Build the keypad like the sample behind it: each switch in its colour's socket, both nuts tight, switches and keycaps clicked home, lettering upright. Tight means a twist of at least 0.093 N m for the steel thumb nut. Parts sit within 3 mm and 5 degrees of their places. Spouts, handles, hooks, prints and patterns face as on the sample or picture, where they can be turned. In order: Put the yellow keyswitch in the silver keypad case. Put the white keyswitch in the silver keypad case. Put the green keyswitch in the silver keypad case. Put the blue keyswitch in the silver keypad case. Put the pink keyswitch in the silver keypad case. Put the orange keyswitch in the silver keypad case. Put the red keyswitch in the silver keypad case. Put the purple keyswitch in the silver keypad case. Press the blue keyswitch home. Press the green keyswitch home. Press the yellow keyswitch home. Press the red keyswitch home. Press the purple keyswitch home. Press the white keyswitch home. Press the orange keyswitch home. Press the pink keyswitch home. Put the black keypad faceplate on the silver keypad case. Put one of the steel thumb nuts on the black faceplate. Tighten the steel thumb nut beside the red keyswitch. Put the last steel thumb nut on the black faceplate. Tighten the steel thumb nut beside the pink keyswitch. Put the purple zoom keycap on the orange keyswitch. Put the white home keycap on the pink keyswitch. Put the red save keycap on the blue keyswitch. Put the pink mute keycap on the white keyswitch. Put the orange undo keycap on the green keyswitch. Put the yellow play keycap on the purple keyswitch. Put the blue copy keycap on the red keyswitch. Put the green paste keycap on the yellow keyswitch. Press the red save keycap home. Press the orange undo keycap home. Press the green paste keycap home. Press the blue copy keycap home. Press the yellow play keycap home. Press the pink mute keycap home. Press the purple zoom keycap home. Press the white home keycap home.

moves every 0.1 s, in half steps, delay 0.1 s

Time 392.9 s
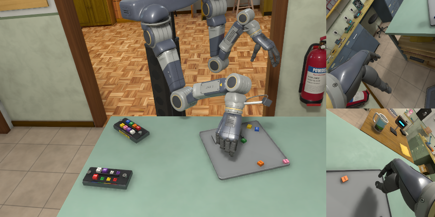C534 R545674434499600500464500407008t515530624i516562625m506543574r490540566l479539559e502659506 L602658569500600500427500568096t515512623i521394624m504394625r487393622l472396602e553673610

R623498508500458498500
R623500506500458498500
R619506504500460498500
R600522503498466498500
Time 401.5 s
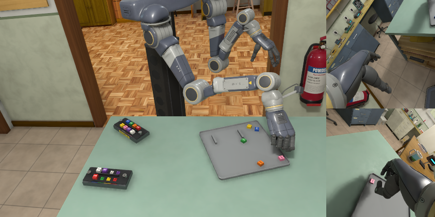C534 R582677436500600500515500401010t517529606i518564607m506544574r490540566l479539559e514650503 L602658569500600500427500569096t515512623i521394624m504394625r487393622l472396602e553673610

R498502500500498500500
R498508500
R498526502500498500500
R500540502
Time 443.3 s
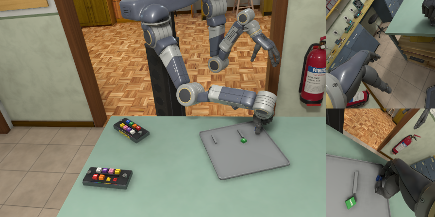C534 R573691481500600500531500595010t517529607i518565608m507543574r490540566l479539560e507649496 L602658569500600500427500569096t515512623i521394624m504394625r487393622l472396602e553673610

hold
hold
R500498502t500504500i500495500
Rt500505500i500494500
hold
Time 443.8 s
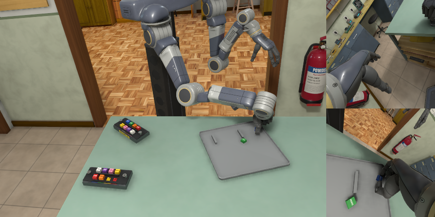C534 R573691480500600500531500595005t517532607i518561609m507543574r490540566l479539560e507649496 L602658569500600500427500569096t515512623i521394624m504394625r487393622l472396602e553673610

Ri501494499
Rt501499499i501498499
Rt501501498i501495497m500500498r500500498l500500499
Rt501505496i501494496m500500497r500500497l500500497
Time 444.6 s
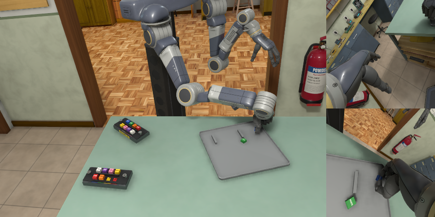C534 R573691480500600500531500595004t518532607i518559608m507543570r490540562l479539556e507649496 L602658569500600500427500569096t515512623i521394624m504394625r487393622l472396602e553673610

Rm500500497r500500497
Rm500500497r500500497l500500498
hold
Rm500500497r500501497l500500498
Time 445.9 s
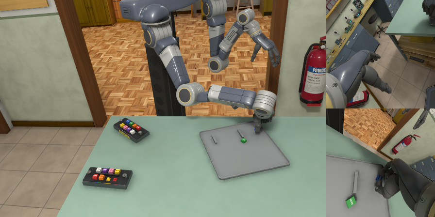C534 R573688480500600500533500594005t518532607i518559609m507545563r490543556l478542551e505649496 L602658569500600500427500569096t515512623i521394624m504394625r487393622l472396602e553673610

R447442482500546500500
R428460475500562500500
R420480471500572500500
R418494472500574500500
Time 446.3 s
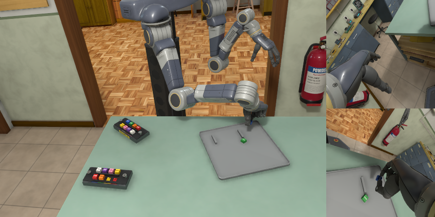C534 R560677475501600500567500574005t518532607i518559609m507545563r490543556l478542551e493658501 L602658569500600500427500569096t515512623i521394624m504394625r487393622l472396602e553673610

R420500471500574500500
R420500471500574502500
R420498471500572502500
R420498471500572500500
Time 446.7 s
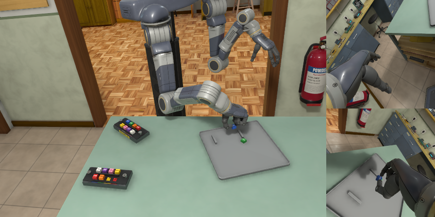C534 R542677468500600500597500525005t518532607i518559609m507545563r490543556l478542551e483667514 L602658569500600500427500569096t515512623i521394624m504394625r487393622l472396602e553673610

R422500471500574500500
R420500471500574502500
R420498471500572502500
R422498471500572500500
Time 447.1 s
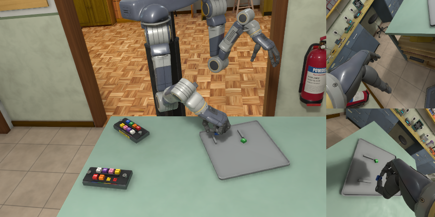C534 R522677460500600500593500462005t518532607i518559609m507545563r490543556l478542551e479671525 L602658569500600500427500569096t515512623i521394624m504394625r487393622l472396602e553673610

R422500471500574500500
R420500471500574502500
R420498471498572502500
R420498471498572502500
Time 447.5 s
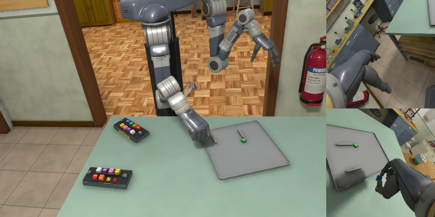C534 R506677454500600500563500422005t518532607i518559609m507545563r490543556l478542551e479672533 L602658569500600500427500569096t515512623i521394624m504394625r487393622l472396602e553673610

R420500471500574500500
R420500471500574500500
R422498471500574502500
R422498471500574502500
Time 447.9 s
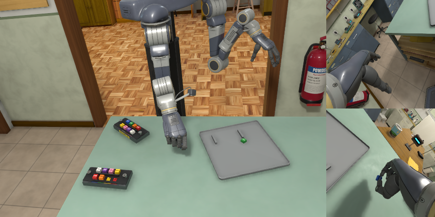C534 R488677447500600500511500401005t518532607i518559609m507545563r490543556l478542551e479673533 L602658569500600500427500569096t515512623i521394624m504394625r487393622l472396602e553673610

R422498471500572502500
R422498469500572502500
R422498469498574500500e495490456
R422500471498574500500
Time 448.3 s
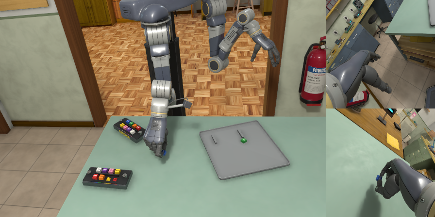C534 R471677440500600500456500410005t518532607i518559609m507545563r490543556l478542551e479671525 L602658569500600500427500569096t515512623i521394624m504394625r487393622l472396602e553673610

R420500471500574502500
R420498471500574502500
R420498471500574500500
R422498471500574500500
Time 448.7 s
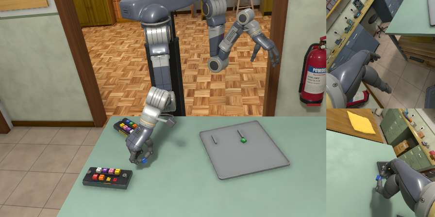C534 R453677433500600500414500449005t518532607i518559609m507545563r490543556l478542551e479666511 L602658569500600500427500569096t515512623i521394624m504394625r487393622l472396602e553673610

R422498471500574500500
R422502473500572502500
R434512478498560502500
R451522483498546500500
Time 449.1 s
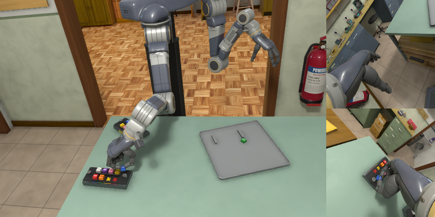C534 R436677426500600501400500502005t518532607i518559609m507545563r490543556l478542551e477656496 L602658569500600500427500569096t515512623i521394624m504394625r487393622l472396602e553673610

R471520492500526500500
R490514499500510500500
hold
hold
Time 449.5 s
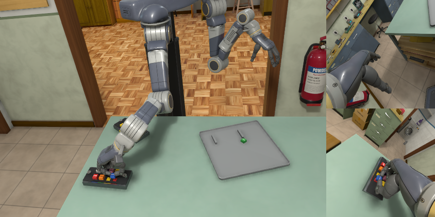C534 R430682424500600501402500519005t518532607i518559609m507545563r490543556l478542551e476653492 L602658569500600500427500569096t515512623i521394624m504394625r487393622l472396602e553673610

R502500502
hold
hold
hold
hold
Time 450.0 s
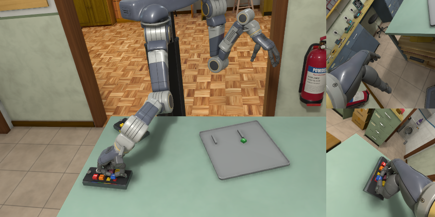C534 R431682424500600501402500519005t518532607i518559609m507545563r490543556l478542551e476653492 L602658569500600500427500569096t515512623i521394624m504394625r487393622l472396602e553673610

hold
hold
hold
Rt499506497i502492496
R500496504
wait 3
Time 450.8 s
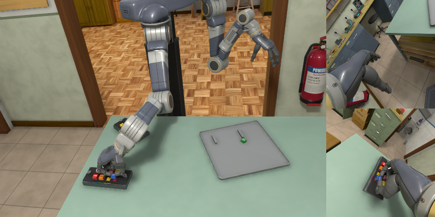C534 R431682424500600501402500519005t517532607i519559609m507545563r490543556l478542551e476653492 L602658569500600500427500569096t515512623i521394624m504394625r487393622l472396602e553673610

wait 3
R500498504500506500500
R500498504500514502500
R500502502500516502500
R500504502500514500500
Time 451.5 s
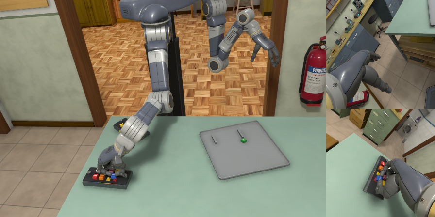C534 R431682425499600501403499525005t517532607i519559609m507545563r490543556l478542551e476651491 L602658569500600500427500569096t515512623i521394624m504394625r487393622l472396602e553673610

R500508504500510500500
R500508502498504500500
R500508502
R500506502
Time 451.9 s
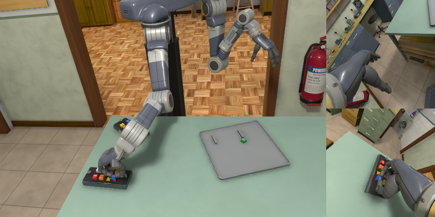C534 R431684424499600500405499531005t517532607i519559609m507545563r490543556l478542551e476651490 L602658569500600500427500569096t515512623i521394624m504394625r487393622l472396602e553673610

R500504502
hold
hold
Rt501506497
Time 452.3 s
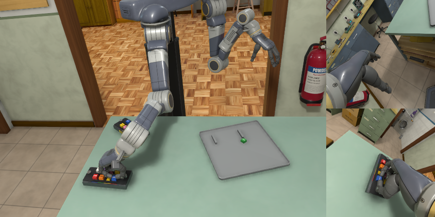C534 R431685424499600500405499531005t517532607i519559609m507545563r490543556l478542551e476651491 L602658569500600500427500569096t515512623i521394624m504394625r487393622l472396602e553673610

hold
hold
Rt500503498i500496498
Rt499500500i500499500
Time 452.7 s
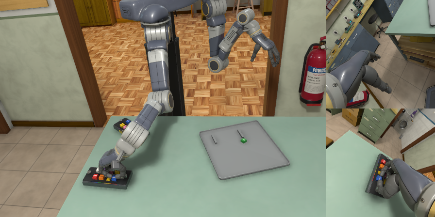C534 R431685425499600500405499531005t517532607i519559609m507545563r490543556l478542551e476651491 L602658569500600500427500569096t515512623i521394624m504394625r487393622l472396602e553673610

Rt500498500i500502500
Rt500497500i500503500
Rt500495500i500506500m500500501
Rt500498500i499505500m500499505r500500503l500500503
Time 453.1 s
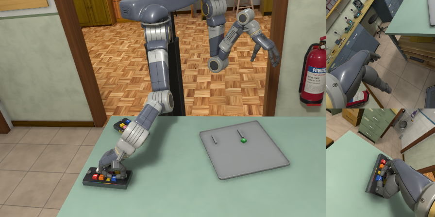C534 R431685424499600500405499531009t517529607i519562609m507545563r490543556l478542551e476651491 L602658569500600500427500569096t515512623i521394624m504394625r487393622l472396602e553673610

Rt501500500i499503499m500498507r500499504l500499504
Rm500498508r500497507l501498506
Rm500500506r500498504l501499503
Rm500500504
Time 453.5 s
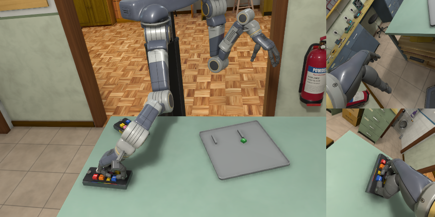C534 R431685424499600500405499531010t517529607i518565608m507543572r490541562l478540557e476651491 L602658569500600500427500569096t515512623i521394624m504394625r487393622l472396602e553673610

Rr500500502l500500502
hold
Rr500500502
R500494504m500500501r500500502
R502486504500498500500l501499501
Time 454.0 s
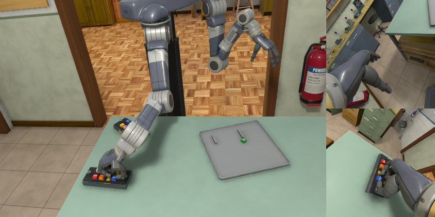C534 R431685425499600500405499531010t517529607i518565608m507543574r490541565l478540559e476651491 L602658569500600500427500569096t515512623i521394624m504394625r487393622l472396602e553673610

R513472507500488500500i500499500
R531456512500470500500r500499501
R553460518500452500500
R568476523500436500500e512548559
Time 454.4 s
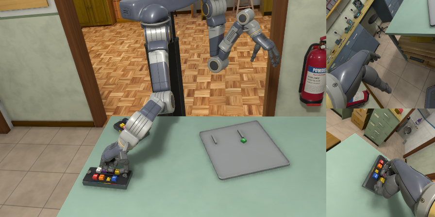C534 R439677427499600500400499503009t517529607i518564608m507543574r490540566l479539559e479656496 L602658569500600500427500569096t515512623i521394624m504394625r487393622l472396602e553673610

R576492527500428500500e507550570
R578498527500426500500
R578498527500426500500
R578498527500428498500
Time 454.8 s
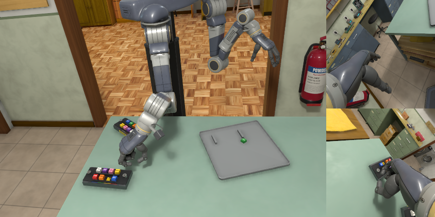C534 R455677432499600500411499455009t517529607i518564608m507543574r490540566l479539559e480666512 L602658569500600500427500569096t515512623i521394624m504394625r487393622l472396602e553673610

R578498527500428498500
R578498527500426500500
R578498527500426500500
R578498527502426500500
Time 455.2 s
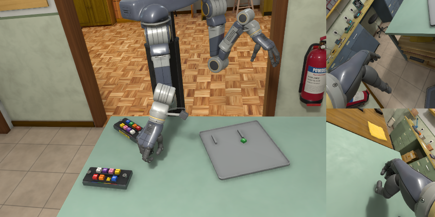C534 R472676438499600499449499414009t517529607i518564608m507543574r490540566l479539559e480671524 L602658569500600500427500569096t515512623i521394624m504394625r487393622l472396602e553673610

R578500525502426500500
R576500525500428498500
R576498527500428498500
R578498527500426498500
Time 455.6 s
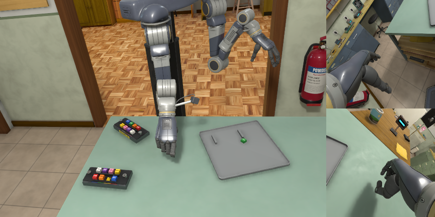C534 R490676443499600500504500400009t517529607i518564608m507543574r490540566l479539559e480672530 L602658569500600500427500569096t515512623i521394624m504394625r487393622l472396602e553673610

R578500525500426500500
R576500525500426500500
R576500525502426498500
R578500527502426498500
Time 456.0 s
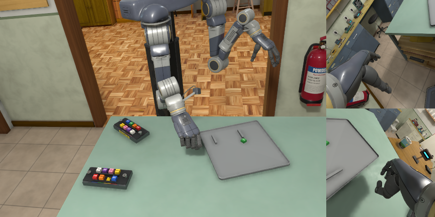C534 R507677449500600500557500418009t517529607i518564608m507543574r490540566l479539559e480672529 L602658569500600500427500569096t515512623i521394624m504394625r487393622l472396602e553673610

R578498525500426500500
R576498525500426500500
R576498527500428498500e499486454
R578498527500428498500
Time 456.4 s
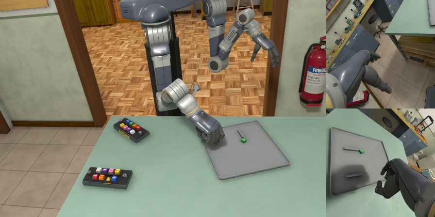C534 R525676455500600500593500462009t517529607i518564608m507543574r490540566l479539559e480670520 L602658569500600500427500569096t515512623i521394624m504394625r487393622l472396602e553673610

R576500525500426500500
R578500525500426500500
R578500525500428500500
R578502527500428500500
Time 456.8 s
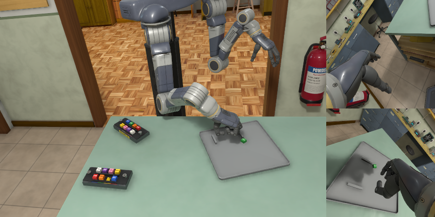C534 R543677460500600500598501518009t517529607i518564608m507543574r490540566l479539559e484664508 L602658569500600500427500569096t515512623i521394624m504394625r487393622l472396602e553673610

R570514523500434498500
R556534520502446498500
R537540514500464500500
R517532507500484498500
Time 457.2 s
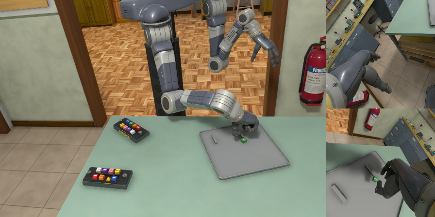C534 R555683464499600500582500557009t517529607i518564608m507543574r490540566l479539559e491658500 L602658569500600500427500569096t515512623i521394624m504394625r487393622l472396602e553673610

R502518504500496498500
hold
hold
hold
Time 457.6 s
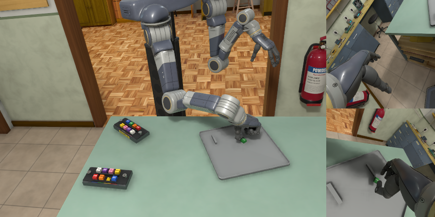C534 R556686464500600500581500558009t517529607i518564608m507543574r490540566l479539559e491659501 L602658569500600500427500569096t515512623i521394624m504394625r487393622l472396602e553673610

hold
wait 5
R500502500
R500508500
R500518500
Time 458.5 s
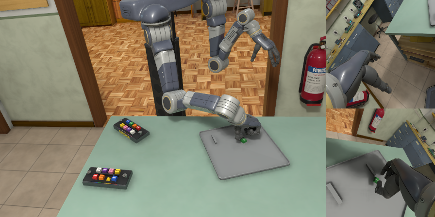C534 R556686464500600501581500558009t517529607i518564608m507543574r490540566l479539559e491659501 L602658569500600500427500569096t515512623i521394624m504394625r487393622l472396602e553673610

R498524502498502500500
R498520502
R498512502500500500500
R500504502
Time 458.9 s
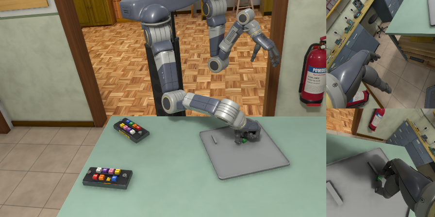C534 R556691464500600500582500558009t517529607i518564608m507543574r490540566l479539559e490660502 L602658569500600500427500569096t515512623i521394624m504394625r487393622l472396602e553673610

hold
hold
hold
Rt500505500i500495500
hold
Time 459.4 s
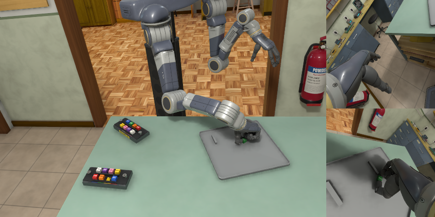C534 R556691464500600500582500558008t517530607i518563608m507543574r490540566l479539559e490660502 L602658569500600500427500569096t515512623i521394624m504394625r487393622l472396602e553673610

Ri500495500
Rt500502499i501495500
Rt500499498i500497498
Rt501502497i501496497m500500498r500501498l500501498
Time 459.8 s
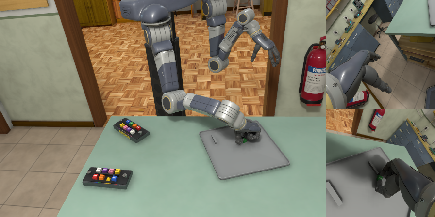C534 R556691464500600500582500558004t517532607i518559609m507543574r490540566l479539559e490660502 L602658569500600500427500569096t515512623i521394624m504394625r487393622l472396602e553673610

Rt501505496i501495496m500500497r500500497l501500497
Rm500500497
Rt500506497i501493497m500500497r500500497l501500497
Rm500500497r500500497
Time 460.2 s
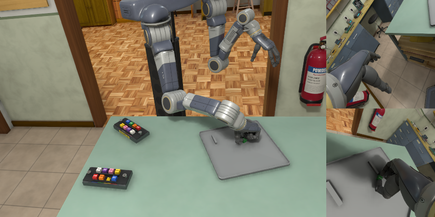C534 R556691464500600500582500558004t518532606i518560608m507543571r490540563l479539556e490660502 L602658569500600500427500569096t515512623i521394624m504394625r487393622l472396602e553673610

Rm500500497l500500498
Rm500500497r500500497l500500498
hold
R498494502m500500497r500501497l500501498
R498484502
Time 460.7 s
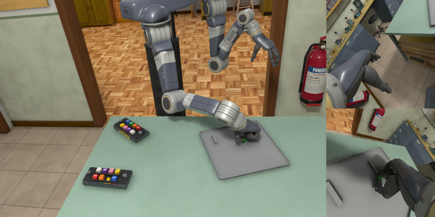C534 R556691464500600500582500558004t518532607i518560608m507543567r490540559l479539554e490660502 L602658569500600500427500569096t515512623i521394624m504394625r487393622l472396602e553673610

R488466497500506500500m500500497r500501498l500501498
R469442492500516500500
R441438484500530500500
R408452476500546500500m500501499r499501499l500501499
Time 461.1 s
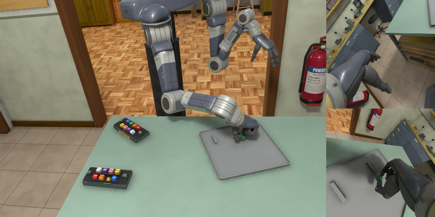C534 R551682463500600500586500550004t518532607i518560608m507543564r491541557l479541552e487660502 L602658569500600500427500569096t515512623i521394624m504394625r487393622l472396602e553673610

R388470472500556500500
R382486468500560500500
R382496468500560502500m500501499r500502499
R384500468500560502500
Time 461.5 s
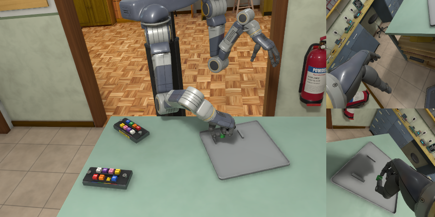C534 R523676454500600500600500503005t518532607i518560608m507544563r490542556l478542551e479666511 L602658569500600500427500569096t515512623i521394624m504394625r487393622l472396602e553673610

R384500468500562500500
R382500468500562500500
R382500468500560502500
R382498468500560502500
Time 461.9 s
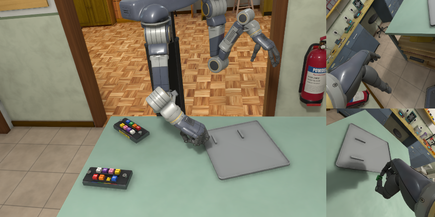C534 R500677448501600500593499462005t518532607i518560608m507545562r490543556l478542551e474668517 L602658569500600500427500569096t515512623i521394624m504394625r487393622l472396602e553673610

R384498468500560502500
R384500468500560502500
R382500468500560500500
R382498468498560500500
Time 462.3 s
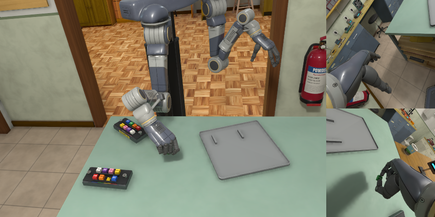C534 R474677440501600501565500424005t518532607i518560608m507545562r490543556l478542551e471668517 L602658569500600500427500569096t515512623i521394624m504394625r487393622l472396602e553673610

R384496468498560502500
R384498468500560502500e477488484
R384498468500560502500
R384498468500560502500
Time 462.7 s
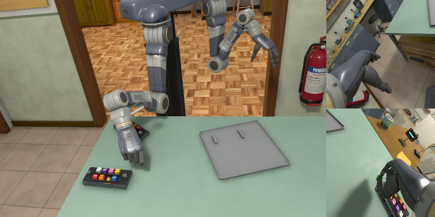C534 R447677432501600500524500403005t518532607i518560608m507545562r490543556l478542551e467665513 L602658569500600500427500569096t515512623i521394624m504394625r487393622l472396602e553672610

R396506469498556502500
R414518476498546502500
R443524484500530502500
R476518494500514502500
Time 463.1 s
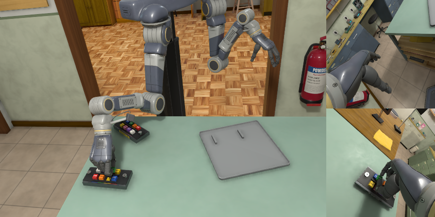C534 R426680426501600500486500401005t518532607i518560608m507545562r490543556l478542551e464663509 L602658569500600500427500569096t515512623i521394624m504394625r487393622l472396602e553672610

R496510498
R502504500
hold
Rt499505497
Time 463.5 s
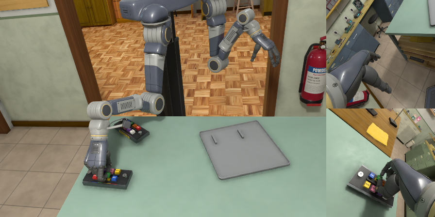C534 R424682425500600500482500402005t518532607i518560608m507545562r490543556l478542551e464663509 L602658569500600500427500569096t515512623i521394624m504394625r487393622l472396602e553672610

hold
hold
hold
hold
